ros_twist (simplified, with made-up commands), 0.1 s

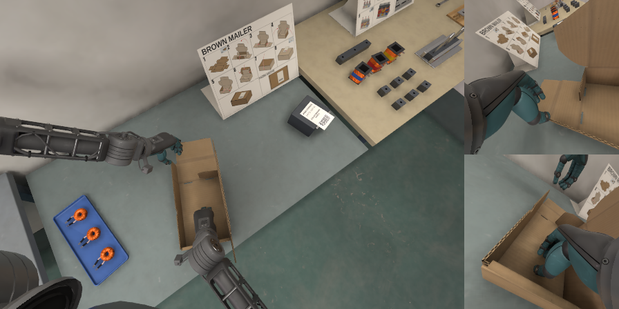R 224 142 799, -4 -3 -100, 80 60 -5, 25, tips 15 27 124, 21 66 126, 4 67 125, -12 67 122. L 378 335 891, -7 -13 -99, -98 17 5, 30, tips 15 -24 124, 21 -70 126, 4 -69 125, -12 -70 122. Base. Head 26 69. Camera 211 24 1644, 33 16 -93, 44 -90 0

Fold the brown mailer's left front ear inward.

right_twist: {linear: {x: 0.000, y: 0.000, z: 0.000}, angular: {x: 0.00, y: 0.00, z: 0.00}}
right_gripper: {position: 0.033}
right_thumb: {thumb_x: 0.000, thumb_y: 0.000, thumb_z: 0.000}
right_index: {index_x: 0.000, index_y: 0.000, index_z: 0.000}
right_middle: {middle_x: 0.000, middle_y: 0.000, middle_z: 0.000}
right_ring: {ring_x: 0.000, ring_y: 0.000, ring_z: 0.000}
left_twist: {linear: {x: -0.029, y: 0.076, z: -0.101}, angular: {x: 0.35, y: -0.03, z: 0.63}}
left_gripper: {position: 0.030}
left_thumb: {thumb_x: 0.000, thumb_y: 0.000, thumb_z: 0.000}
left_index: {index_x: 0.000, index_y: 0.000, index_z: 0.000}
left_middle: {middle_x: 0.000, middle_y: 0.000, middle_z: 0.000}
left_ring: {ring_x: 0.000, ring_y: 0.000, ring_z: 0.000}
cmd_vel: {linear: {x: 0.000, y: 0.000}, angular: {z: 0.00}}
head: {pan: 0.00, tilt: 0.00}
